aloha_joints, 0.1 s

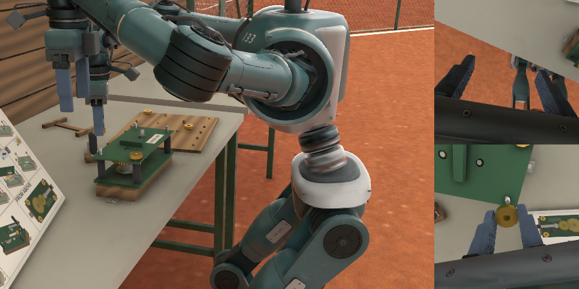R joints 99 5 -96 79 -81 87 -120, 463 46 166, 0 -1 -100, -23 97 -1, 28. L joints 119 62 -93 100 -72 110 -139, 417 322 317, 0 0 -100, 0 -100 0, 80. Torso joints 344. Base. Camera 120 1163 559, 6 -93 -35, -100 -7 2
[2.075, 1.079, -1.617, 1.749, -1.251, 1.917, -2.418, 0.73, 1.727, 0.082, -1.668, 1.374, -1.407, 1.524, -2.094, 0.26, 0.344, 0.000, 0.000, 0.000]

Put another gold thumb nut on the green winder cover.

[2.075, 1.079, -1.618, 1.749, -1.251, 1.917, -2.418, 0.73, 1.712, 0.079, -1.678, 1.375, -1.420, 1.510, -2.090, 0.17, 0.344, 0.000, 0.000, 0.000]
